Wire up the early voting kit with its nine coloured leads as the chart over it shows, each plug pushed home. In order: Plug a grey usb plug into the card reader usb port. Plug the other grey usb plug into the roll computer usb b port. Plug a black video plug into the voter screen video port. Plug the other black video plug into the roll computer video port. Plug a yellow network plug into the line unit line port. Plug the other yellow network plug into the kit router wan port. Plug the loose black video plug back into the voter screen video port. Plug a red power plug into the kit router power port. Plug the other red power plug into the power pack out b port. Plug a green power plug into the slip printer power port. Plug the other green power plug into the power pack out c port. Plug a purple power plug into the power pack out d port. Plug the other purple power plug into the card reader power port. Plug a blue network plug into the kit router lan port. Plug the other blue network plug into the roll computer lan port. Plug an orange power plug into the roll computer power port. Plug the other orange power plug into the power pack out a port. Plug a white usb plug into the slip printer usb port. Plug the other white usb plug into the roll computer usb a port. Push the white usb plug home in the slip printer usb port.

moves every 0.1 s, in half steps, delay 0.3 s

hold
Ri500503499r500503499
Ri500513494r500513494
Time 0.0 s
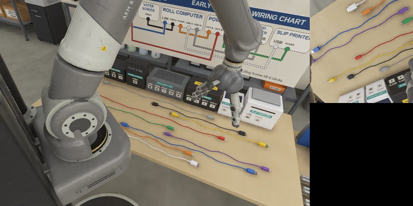C542 R566628386500600500444500583152t500408676i530590678m500590678r470590678e499496350

Ri500520490r500520490
Ri500528482r500528482
Ri500522485r500522485
Ri500515489r500515489
Ri500508494r500508494
hold
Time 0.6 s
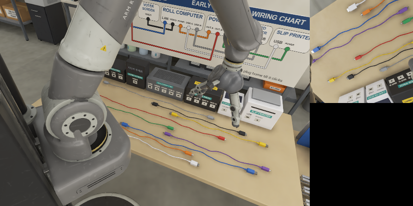C542 R566628386500600500444500583152t500407676i530613666m500590678r470613666e499496350

Rt500501500m500499500
R484500489t500509500m500491500
R457500470t500512500m500488500
R441498459t500511500m500489500
R435498457t500509499m500490499
R454500468t500508499m500489499
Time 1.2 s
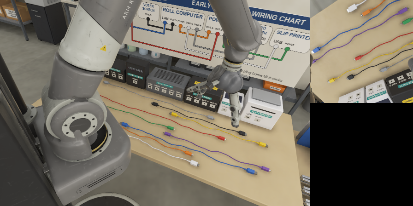C542 R564629385500600500444500583152t500409676i530624658m500588679r470624658e498495349

R482500487t500507500m500489500
Rt500507500m500488500
R502500501t500507500m500488500
Rt500508500m500488500
Rt500508500m500488500
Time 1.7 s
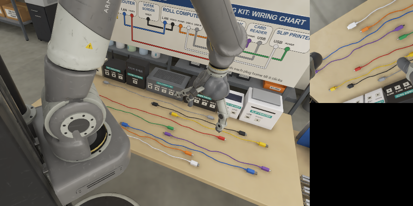C542 R552628376501600500444500583121t500425676i530623658m500569678r470623658e489490343

Rt500508500m500488500
Rt500509500m500488500
Rt500509500m500488500 B500500494
Rt500510500m500488500 B500500479
R501500498t500510500m500488500 B500500464
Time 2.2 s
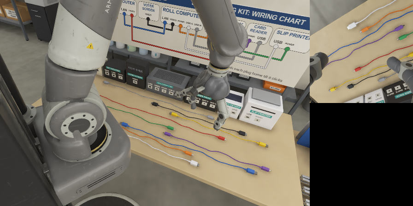C542 R552628377500600500444500583094t500434676i530623658m500551678r470623658e489490344

R502500497t500510500m500488500 B500500458
Rt500511500m500488500 B500500463
Rt500511500m500488500 B500500478
R499500502t500512500m500488500 B505500493
Rt500512500m500495500 B518500500
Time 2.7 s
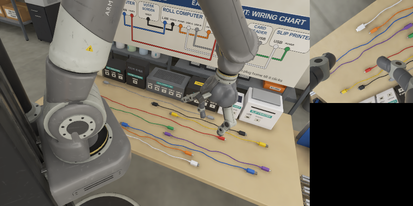C542 R557628366500600500452500588063t500447676i530623658m500534678r470623658e491491340

R502502504t500513500m500495500 B533500501
Rt500513500m500496500 B543500501
Rt500513499 B544500501
Rt500514500 B536500501
Rt500504499i500501499m500494498r500501499 B520500501
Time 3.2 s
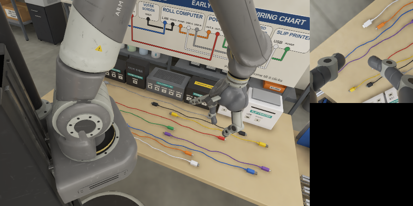C542 R565628365500600500455500589035t500463677i530623658m500521678r470623658e498490341

Rt500503500m500499500 B506500503
Rt500504499m500496499 B500500511
Rt500511496i500499501m500488495r500499501 B499500523
Rt500502500i500502498m500499500r500502498 B500500535
R501500503t500501501m500505502 B500500546
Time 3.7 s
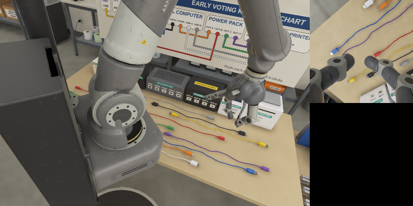C542 R579629373500600500455500589015t500476676i530623659m500515677r470623659e512491348

Rm500509503 B500500555
Ri500503497r500503497 B500500563
R499500502 B500500569
B500500573
Ri500504496r500504496 B500500575
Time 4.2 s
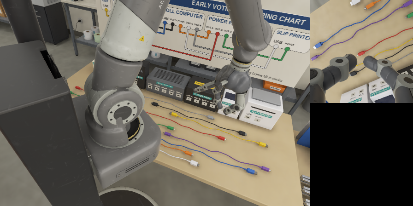C542 R571628389500600500442500582011t500481676i530622659m500515678r470622659e509491355

B500500574
B500500573
B500500569
B500500562
B500500554
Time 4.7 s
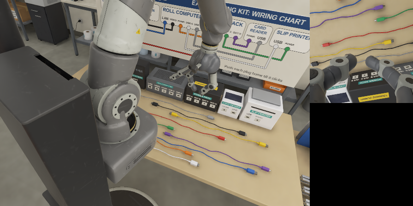C542 R550628416500600500422500562013t500481676i530622659m500517678r470622659e500491366

B500500545
R501500498 B500500535
B500500523
R503500499 B500500511
hold
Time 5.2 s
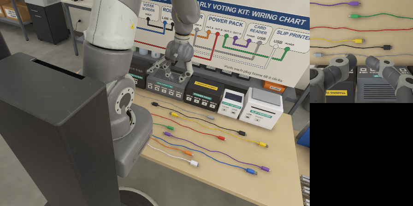C542 R529628433500600500410500543013t500481676i530622659m500517678r470622659e492491372

R503500499
hold
hold
hold
R500494500e500494500
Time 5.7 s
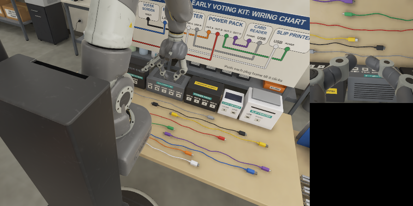C542 R525629435500600500408500539013t500481676i530622659m500517678r470622659e490491373

R500478500e500478500
R500462500e500464500
R500454500e499458497
R500454500e498458496
R500462500e501460503
R500478500e503470507
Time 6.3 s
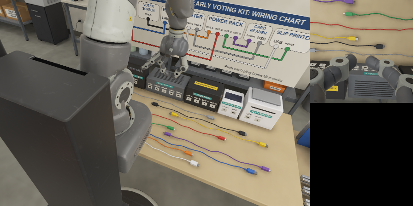C542 R525622435500600500408500539013t500481676i530622659m500517678r470622659e490484373

hold
hold
hold
hold
hold
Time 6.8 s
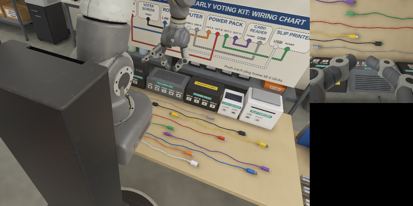C542 R525616435500600500408500539013t500481676i530622659m500517678r470622659e490477374

hold
R503502499
R509506501501502498500
R516510501501504496500
R522514500501504496500
R528520502502504494500
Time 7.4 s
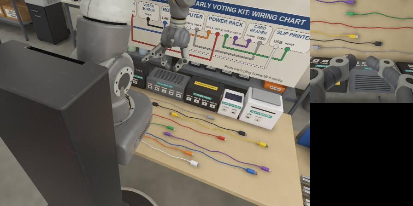C542 R525616435500600500408500539013t500481676i530622659m500517678r470622659e490478373

R536524501503506492500
R542528500504506491500
R547532499504508488500
R550534498505508486500
R554536499505508486500
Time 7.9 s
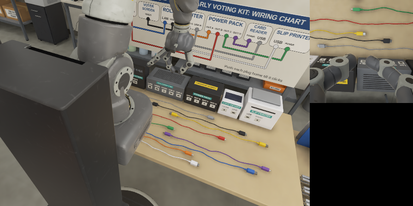C542 R533621436506600502410505544013t500481676i530622659m500517678r470622659e494480378

R559540495505508486500
R563542493506510485500
R566542492507510483500
R567540491508508481500
R567540488510506482500
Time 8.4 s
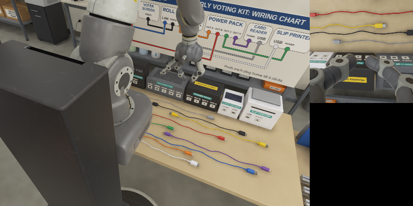C542 R547631435517599504414512550013t500481676i530622659m500517678r470622659e498484385

R568540486511504481500
R570540483511504481500
R566536485510504482500
R565534484510502482500
R561530482511498481500e502548553
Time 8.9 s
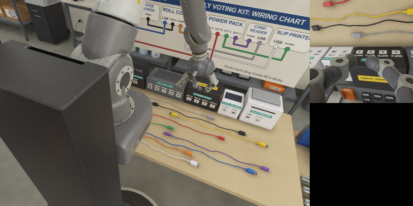C542 R569643432534593510422522558013t500481676i530622659m500517678r470622659e503495399

R557528481511496484500e500550553
R550524484512496486500e501552552
R546522486512494486500e500556549
R539520486512490489500e499558548
R532516486510490492500e498558545
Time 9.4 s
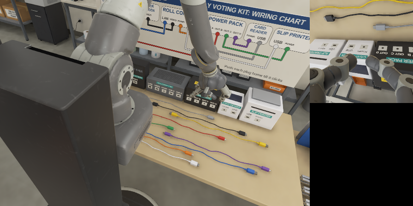C542 R586652428547586519425527561013t500481676i530622659m500517678r470622659e506507412

R526512487509488494500e496558544
R519512486509486497500e496562541
R512510489508486498500e494562537
R507506493509486501500e494560533
R502500501511486502500e492554529
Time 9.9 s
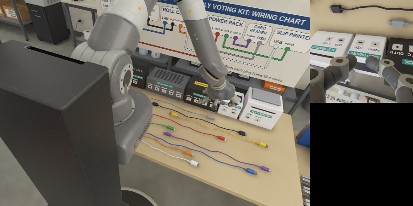C542 R595656425551581531423527557013t500481676i530622659m500517678r470622659e506520421

R498498503509488504500e489552526
R493496503507488507500e489550524
R488496504506488509500e488548521
R484496501506488509500e489548519
R482498502505488511500e491544516
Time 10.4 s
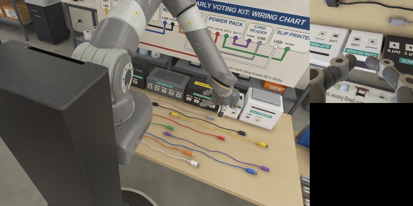C542 R596657424544579544415520549013t500481676i530622659m500517678r470622659e504535430

R481498499502488511500e490542515
R480496498500488510500e488544514
R478496500499488512500e490536510
R478498497498490511500e493532507
R479498495498492511500e493530507
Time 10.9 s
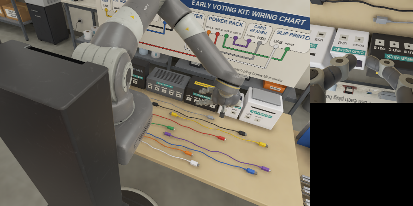C542 R592656424531581551409510539013t500481676i530622659m500517678r470622659e501548435

R482496495498492511500e493528507
R482498495497492508500e495524504
R485500494497494508500e495520504
R486498495497496508500e499516502
R488498496497496505500e493512503
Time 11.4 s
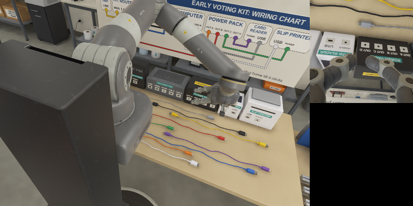C542 R585655424518584551405501531013t500481676i530622659m500517678r470622659e498557438

R492498497498498503500e493510503
Re500506500
hold
hold
R498500499
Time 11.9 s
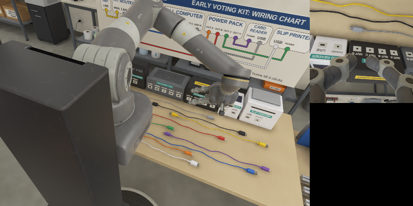C542 R581655422511587549404497527013t500481676i530622659m500517678r470622659e496561438

hold
hold
R503508507
R505522513
R511542527
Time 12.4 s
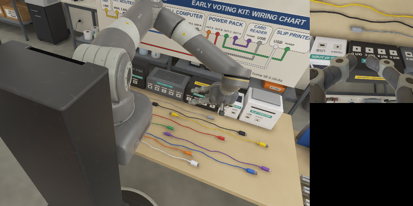C542 R581655422511587549404497527013t500481676i530622659m500517678r470622659e496561438

R514562539e502546501
R517574546
R517576549
R514562539e499550497
R509544526
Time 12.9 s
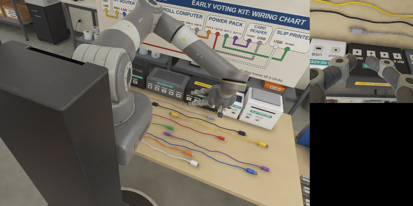C542 R583664428510587549404496527013t500481676i530622659m500517678r470622659e496568439

R504526515
hold
hold
R500498500
hold
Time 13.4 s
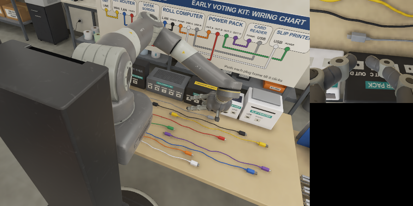C542 R587679437510587549404496527013t500481676i530622659m500517678r470622659e497579438

R501502503
R503510509
R506522516
R508534523500498500500
R507540525
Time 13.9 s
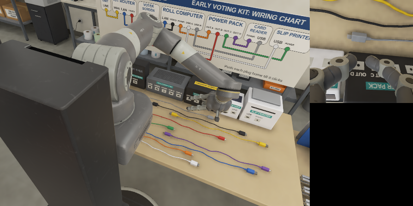C542 R587680438511587549404497527013t500481676i530622659m500517678r470622659e496579438

R504538515
R501530503
R495522487
R490512476e498510499
R484502467e498508499
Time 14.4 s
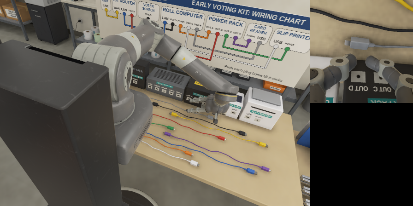C542 R588689443510587549403496526013t500481676i530622659m500517678r470622659e498584437

R483494464
R491478474499498502500
R495464489496492502500t500495500m500505500
R498466499489476502500t500494500m500506500
R496476502482458502500
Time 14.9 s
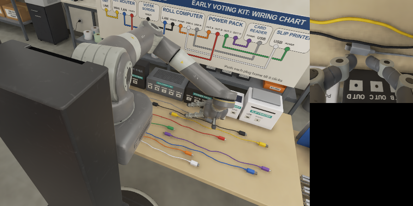C542 R585690435510587549403497526013t500481676i530622659m500517678r470622659e497586437

R496486502477446499500e499520497
R493492503475442497500e491536496
R492494502475440495500
R493496500475440490500
R490496500477440487500
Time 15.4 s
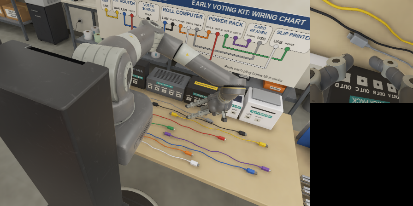C542 R584683435495593536400498491024t500475676i530622659m500523678r470622659e498585437

R487494501479440485500
R487496501481440482500e446556494
R490496500482446480500
R495498504487458484500
R497498508494472488500
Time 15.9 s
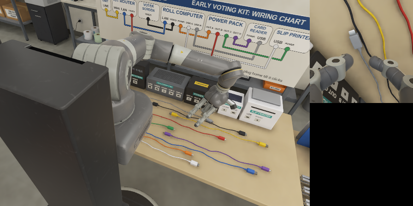C542 R581682434493599510422501437025t500475676i530622659m500523678r470622659e490595436

R499500504497486493500
hold
hold
R516504491502506501500
R534510482501512503500
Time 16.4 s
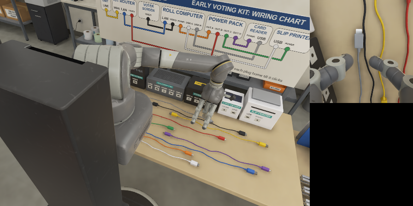C542 R580681435503600500445502417025t500475676i530622659m500523678r470622659e479605434

R549522475499518502500
R550530476500520500500
R533532484501512498500
R513530492501504498500e517500497
R501526498
